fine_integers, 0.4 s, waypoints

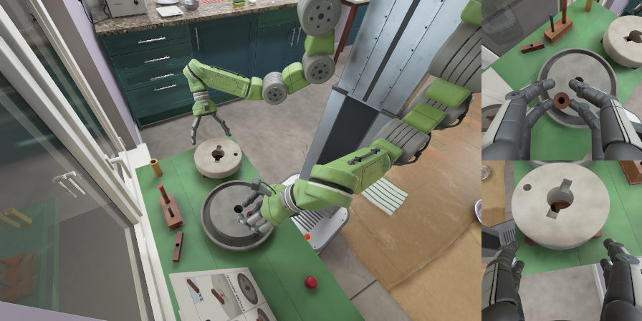R 411 -345 53, 20 54 -82, 94 -35 0, 126, tips 18 -74 147, 18 74 147, -18 74 147, -18 -74 147. L 551 40 137, 30 -50 -81, -86 -51 0, 20, tips 18 18 147, 18 -18 147, -18 -19 147, -18 19 147. Base. Camera 749 223 672, -43 -48 -76, -76 65 1
41111,-34481,5317,-22245,-15410,-7017,12610,1842,-7384,14667,1842,7365,14673,-1842,7365,14673,-1842,-7366,14673,55067,3994,13734,23724,-13588,7667,1969,1842,1788,14704,1842,-1780,14667,-1842,-1893,14715,-1842,1892,14706,0,0,0

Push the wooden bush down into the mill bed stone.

41110,-34500,5303,-22242,-15408,-7024,12610,1842,-7381,14669,1842,7362,14675,-1842,7362,14674,-1842,-7362,14674,53723,-2830,11278,22808,-14673,7403,1990,1842,1787,14709,1842,-1757,14710,-1842,-1093,14415,-1842,1091,14406,4,19,1
